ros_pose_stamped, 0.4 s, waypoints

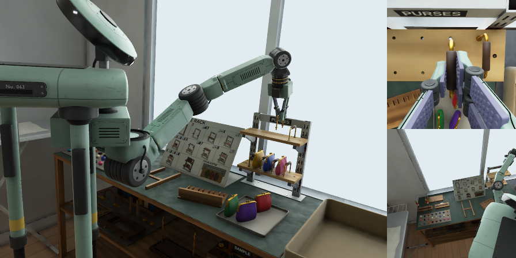R 857 175 1152, 28 21 -94, 60 -80 0, 10. Base. Camera 175 -899 1354, 27 94 -23, 96 -26 6
pose: {position: {x: 0.8575, y: 0.1747, z: 1.1516}, orientation: {x: -0.934, y: -0.310, z: -0.166, w: 0.055}}
gripper: {position: 0.0098}
base: {forward: 0.0000, left: 0.0000, turn_left: 0.000}

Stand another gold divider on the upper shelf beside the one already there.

pose: {position: {x: 0.8657, y: 0.1822, z: 1.1349}, orientation: {x: -0.934, y: -0.310, z: -0.166, w: 0.055}}
gripper: {position: 0.0001}
